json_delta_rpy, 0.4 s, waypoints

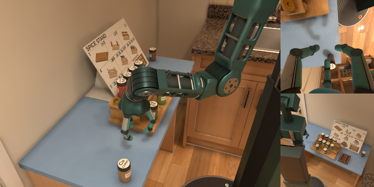R 424 80 121, 0 0 -100, -49 87 0, 50, tips 0 -33 153, 29 17 153, -29 17 153. Base. Camera 382 666 680, 3 -82 -57, -100 -2 -3

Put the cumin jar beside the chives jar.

{"arm": {"position": {"x": 35.8, "y": 98.8, "z": -14.5}, "rotation": {"roll": 0.4, "pitch": 0.1, "yaw": 7.7}, "index": {"index_x": 0.2, "index_y": -0.2, "index_z": -0.1}, "middle": {"middle_x": -0.2, "middle_y": -0.2, "middle_z": -0.1}}}
